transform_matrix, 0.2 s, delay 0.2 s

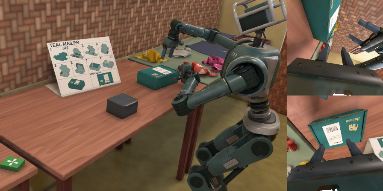R 521 -243 183, 18 -5 -98, 39 92 2, 70. L 409 -190 129, 52 -84 -14, 16 -7 98, 40. Base. Camera 133 1566 723, 25 -88 -41, -94 -31 10
right matrix: -0.904 0.390 0.177 0.521 0.387 0.921 -0.050 -0.243 -0.182 0.024 -0.983 0.183; gripper: 0.070
left matrix: 0.839 0.163 0.519 0.409 0.534 -0.066 -0.843 -0.190 -0.103 0.984 -0.143 0.129; gripper: 0.040
base: 0.000 0.000 0.000

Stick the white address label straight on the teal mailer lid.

done
